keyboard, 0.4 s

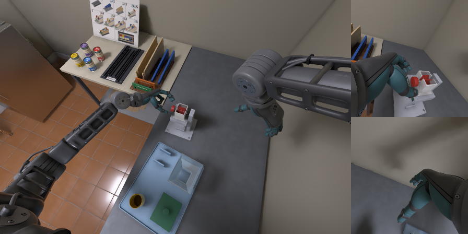R 255 432 212, -5 98 18, 87 13 -47, 96, tips 15 -12 123, 21 106 124, 4 106 125, -13 107 122. L -34 614 373, 77 56 -31, -36 -2 -93, 61, tips 15 -9 124, 23 -85 125, 7 -84 125, -10 -40 66. Base. Head 22 63. Camera 804, 0 89 45, 100 0 0

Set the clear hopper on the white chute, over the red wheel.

L> d2 r29 s32 i3 e13 j1
